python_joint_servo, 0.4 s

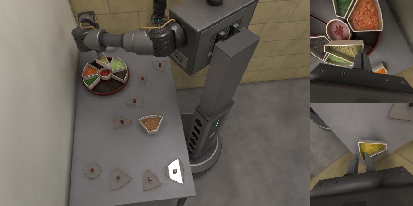R joints 88 5 -128 77 -52 6 39, 547 -101 94, 0 0 -100, 81 59 1, 20. L joints 75 39 -93 73 -74 -8 38, 569 359 115, 0 0 -100, 100 8 0, 3. Torso joints 915. Base. Camera -521 736 1257, 44 -32 -84, -60 -80 0
right.servo_j([1.536, 0.080, -2.230, 1.350, -0.910, 0.097, 0.685])
right.gripper.move(0.020)
left.servo_j([1.304, 0.673, -1.620, 1.266, -1.298, -0.136, 0.656])
left.gripper.move(0.003)
torso.move(0.915)
base.move(0.000, 0.000, 0.000)

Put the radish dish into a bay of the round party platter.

left.servo_j([1.318, 0.642, -1.634, 1.147, -1.288, -0.098, 0.574])
left.gripper.move(0.000)
